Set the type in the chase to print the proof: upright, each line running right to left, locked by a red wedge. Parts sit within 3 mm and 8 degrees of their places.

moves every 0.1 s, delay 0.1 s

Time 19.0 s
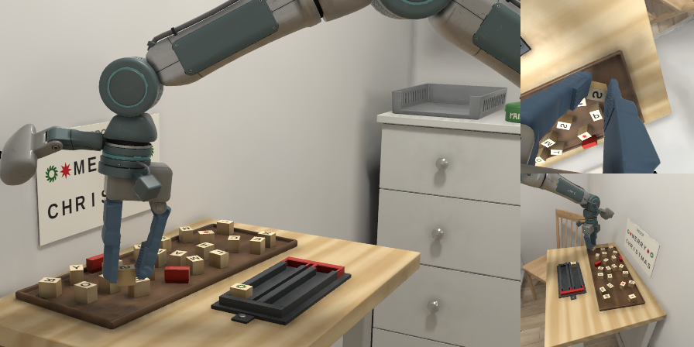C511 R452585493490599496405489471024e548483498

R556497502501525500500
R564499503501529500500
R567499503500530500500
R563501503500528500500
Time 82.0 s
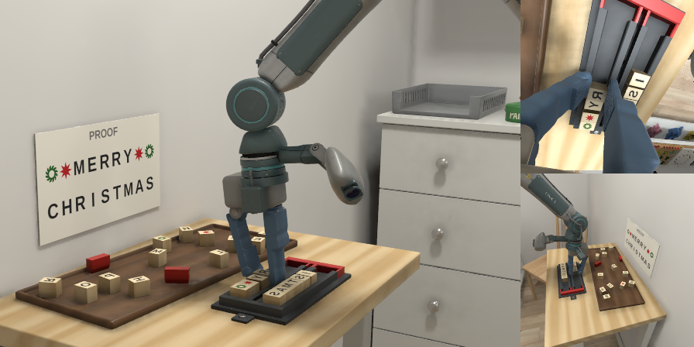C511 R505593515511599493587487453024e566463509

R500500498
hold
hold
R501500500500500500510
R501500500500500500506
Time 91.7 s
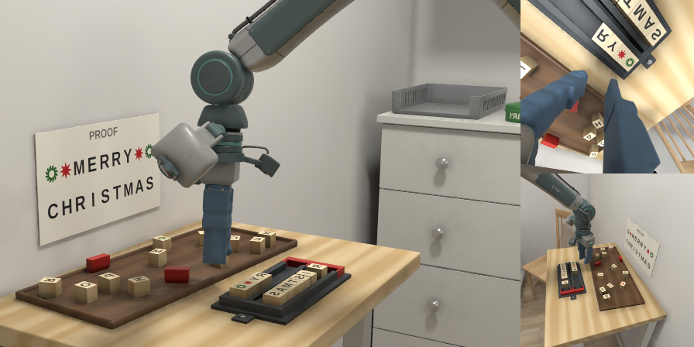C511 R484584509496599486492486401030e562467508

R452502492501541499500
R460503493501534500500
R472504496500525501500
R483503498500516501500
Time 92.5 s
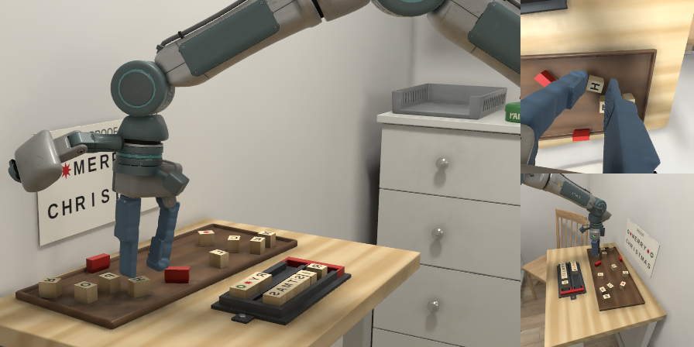C511 R455587503492599493421490440030e547484504

R502504501
R502509501
R502512501
R501511501
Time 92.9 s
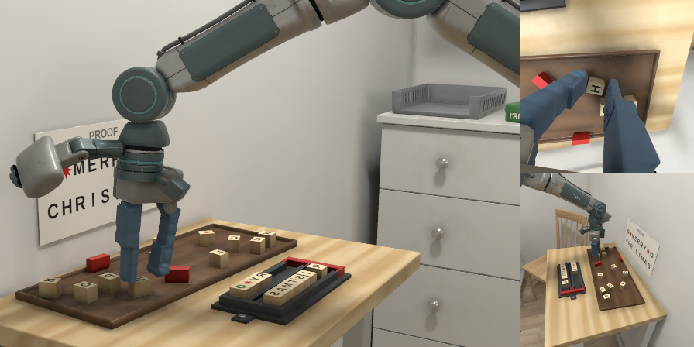C511 R455589503492599493421489440030e547484504

R501508501
R501505500
hold
hold
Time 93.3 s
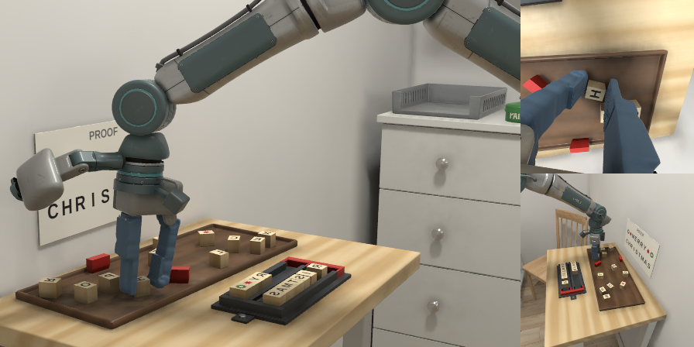C511 R455593503492599493421489440030e546486504

hold
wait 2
R501499501500500500485
hold
hold
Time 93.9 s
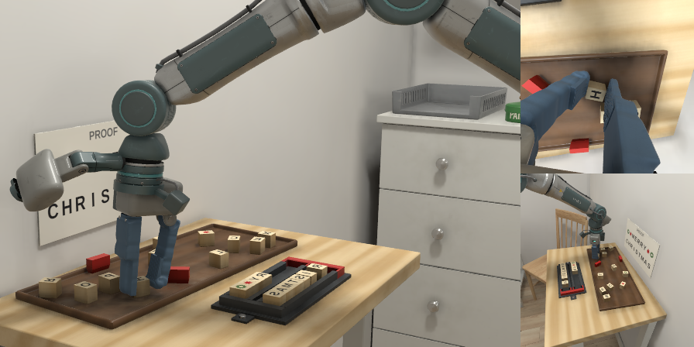C511 R455594503492599493421490440025e546486504

R502498500
R502493500
R501484500
R503477501500498501500
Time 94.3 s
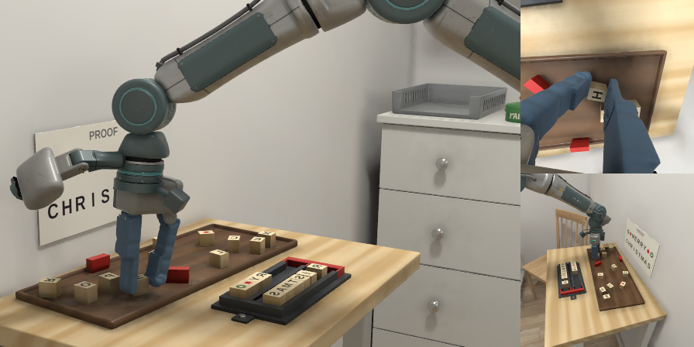C511 R455593503492599493421490440024e546486504

R508476502500495500500
R517482504501489499500
R528490507501480499500
R542496512501470499500
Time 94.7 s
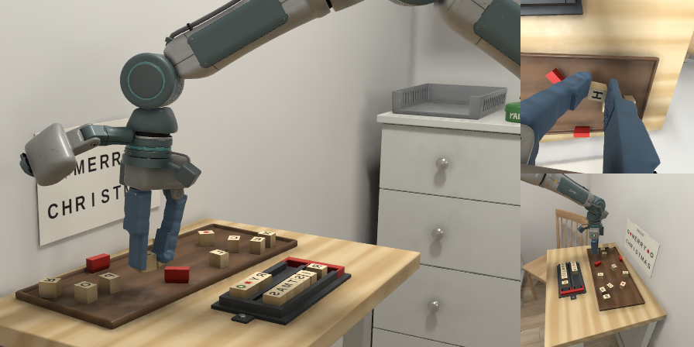C511 R459584504493600493429490431024e550480504

R555498516502461498500
R562498519502455498500
R563498520501453498500
R563499521500453497500
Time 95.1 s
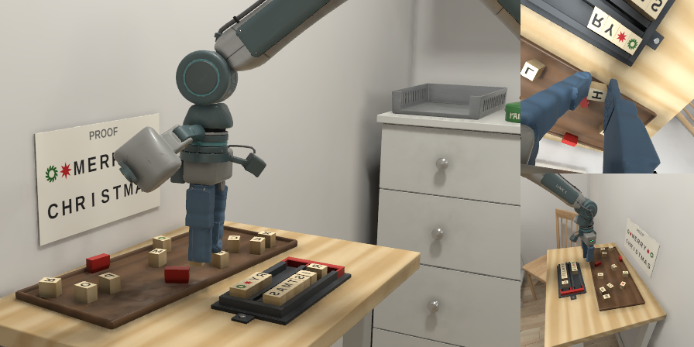C511 R482584511497600493480493402024e561468507

R563499522500453497500
R562499523499453497500
R561499523498453497500
R556501522498456497500
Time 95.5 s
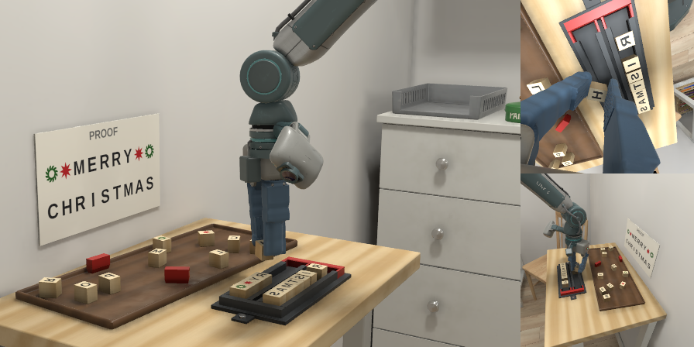C511 R505584520503600493539493408024e574457511

R549502520498461497500
R537503515498470497500
R525504510498480498500
R514503506499489499500
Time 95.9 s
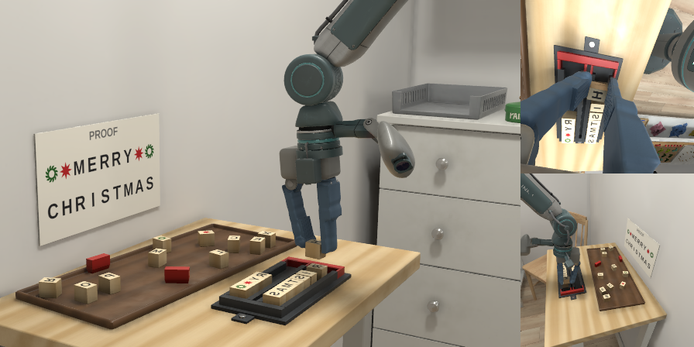C511 R525585528509599493582489444024e583452514

hold
hold
hold
hold
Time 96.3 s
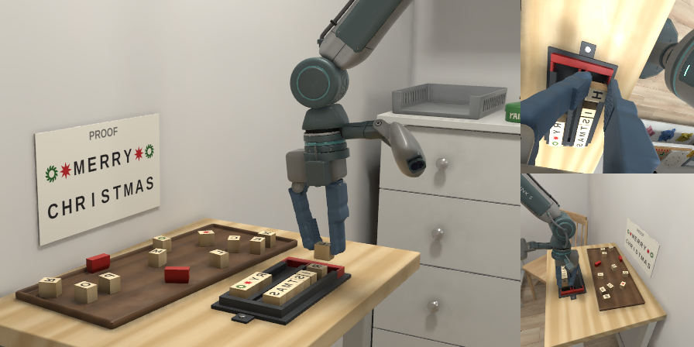C511 R528586529511599493587487452024e583452515

R501505500
R501510500
R501512500
R501510500
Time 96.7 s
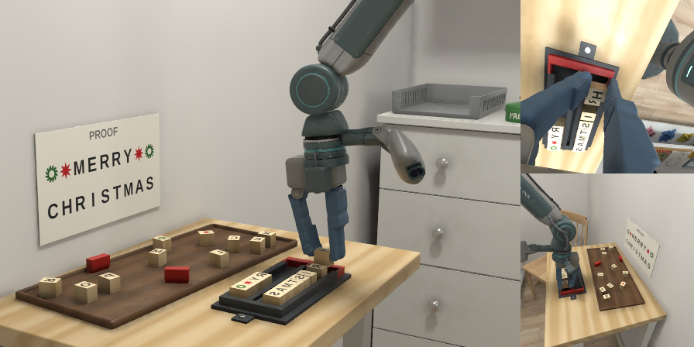C511 R528589529511599493587487452024e582453515

R500508498
R499505497
R499502497
R499500496
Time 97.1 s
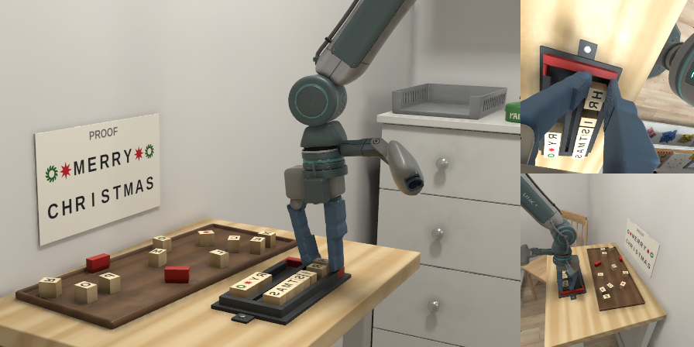C511 R528593529511599493587487452024e579455516

R497499492
R495499489
R495499490
R497500493
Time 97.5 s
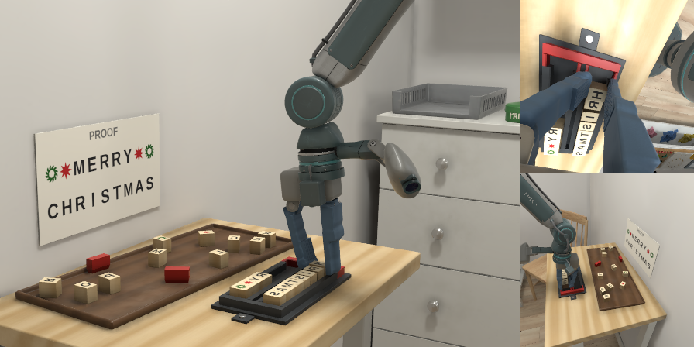C511 R526593525511599493587487452024e578455515

R499500497
hold
hold
R501500499500500500510
R501500499500500500506
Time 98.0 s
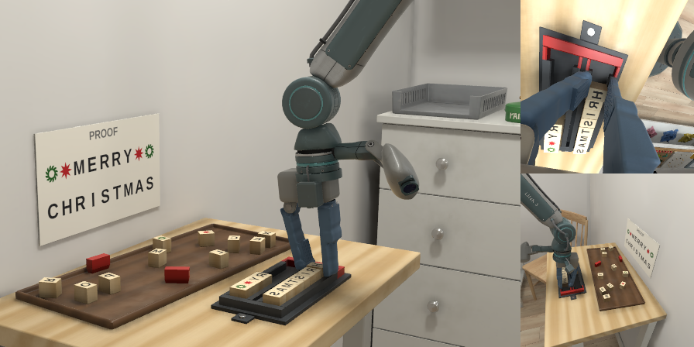C511 R525593524511599493587487452024e577456514

hold
hold
R500500500
hold
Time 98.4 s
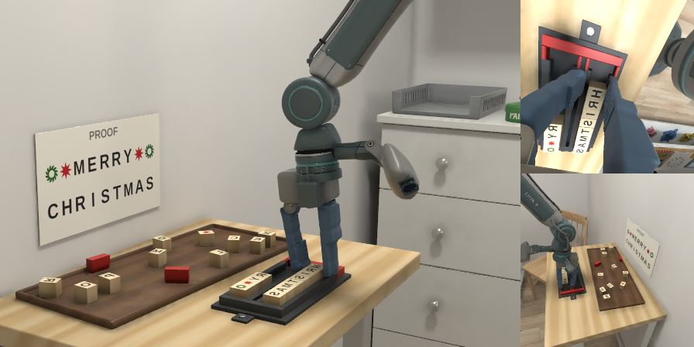C511 R525593524511599493587487452032e577456514

R501495500
R501485500
R499477501501501501500
R497476504501504501500
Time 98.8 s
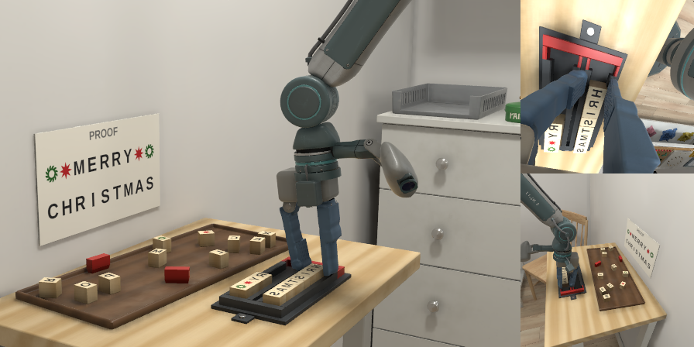C511 R525591524512599493587486452030e578455513

R491485510501510501500
R482493519501518501500
R472498528501527501500
R463499536501535501500
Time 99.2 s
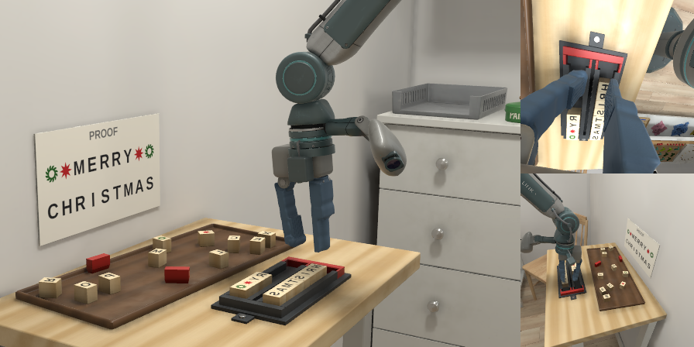C511 R521584528509599493579489440030e581454514

R458499541501540501500
R457500542501541501500
R460502540501538502500
R464503536501534502500
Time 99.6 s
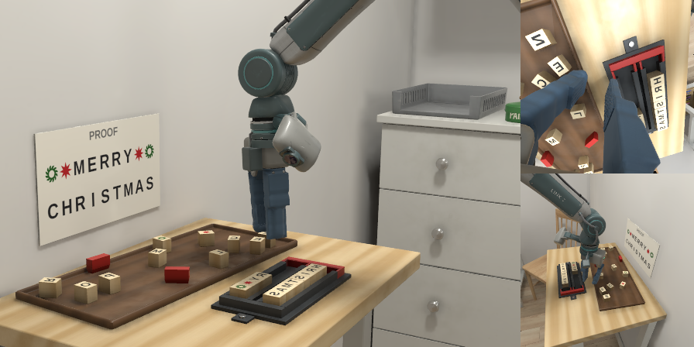C511 R503584544505599490535489407030e571462524

R472504528500526501500
R481504519500517501500
R491503510500510501500
R497501503
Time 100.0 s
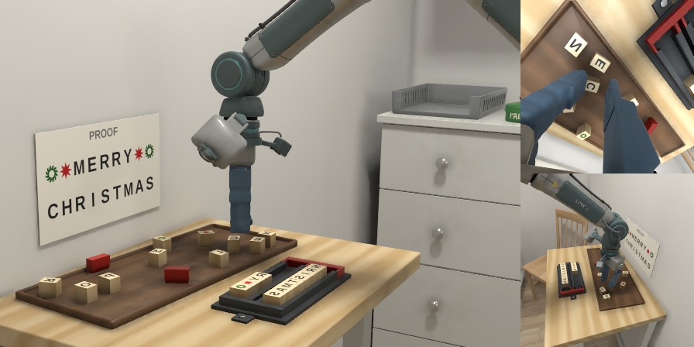C511 R491586557500599489496489401030e564471531

hold
hold
hold
hold
hold
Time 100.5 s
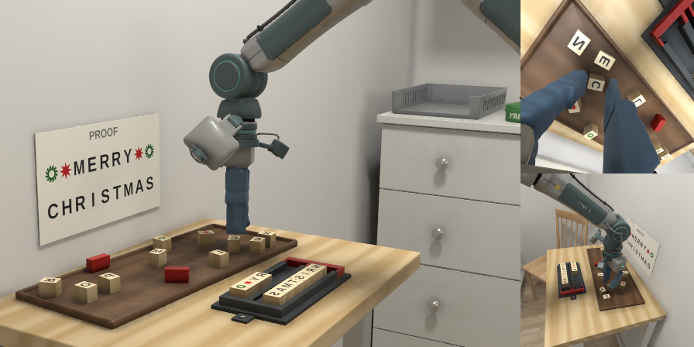C511 R490587557499599489493489401030e564472531

R501498499
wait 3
R501504500
R501510500
R501513500
R501511500
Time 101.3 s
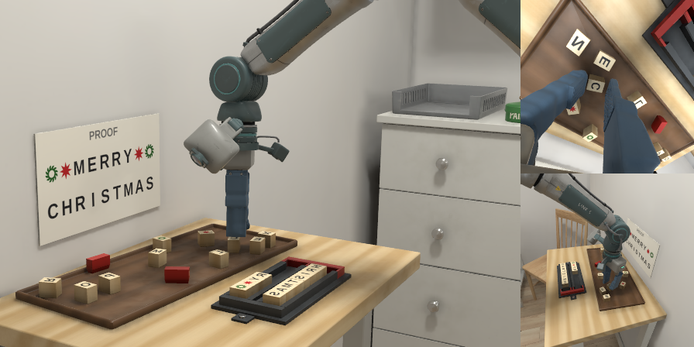C511 R490589557499599489493489401030e563473532

R501507500501500501500
R501505499
hold
hold
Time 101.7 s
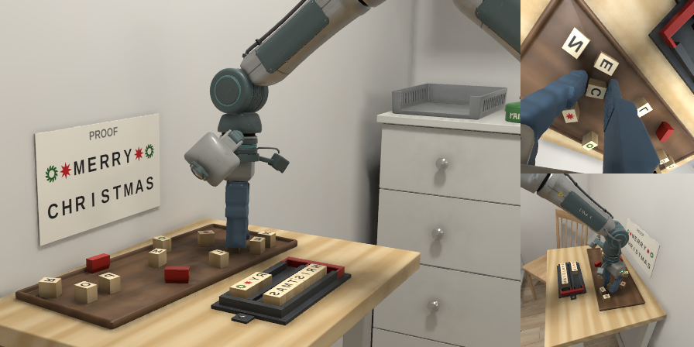C511 R490593558499599490493490401030e562474532

hold
R501499500500500500485
hold
hold
hold
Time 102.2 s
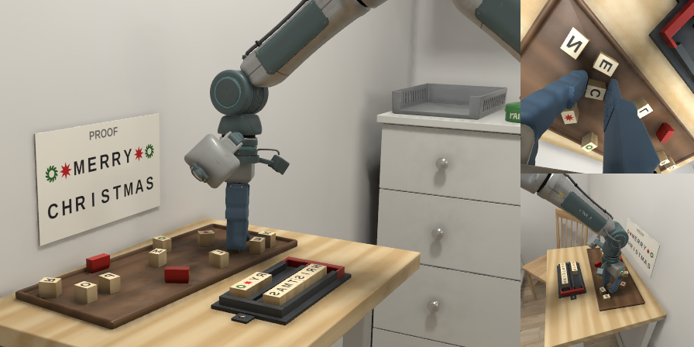C511 R490594557499599490493490401025e562474532

hold
hold
R501497500
R501489500
R501480499500499500500
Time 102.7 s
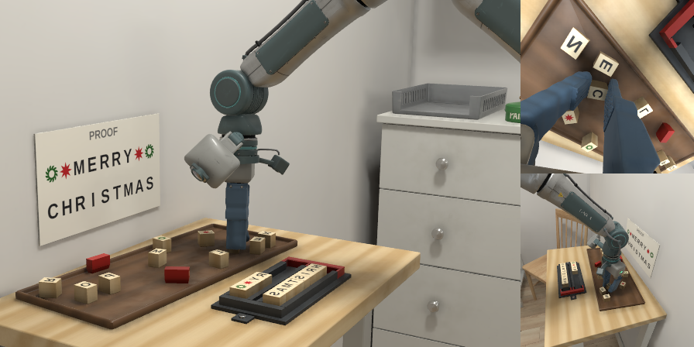C511 R490593557499599490493490401024e562474532

R504476497500497500500
R509478493500493500500
R518486487500486500500
R527493479501478499500
